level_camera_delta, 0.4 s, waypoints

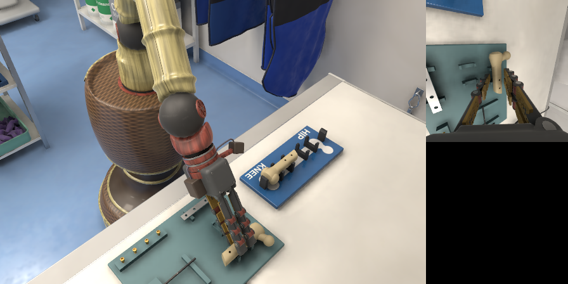R 49 681 395, 37 83 -41, 57 -55 -61, 35. Base. Camera 730, 0 72 70, 100 0 0

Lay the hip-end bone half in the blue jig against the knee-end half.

R501503499500500500465 B500500500
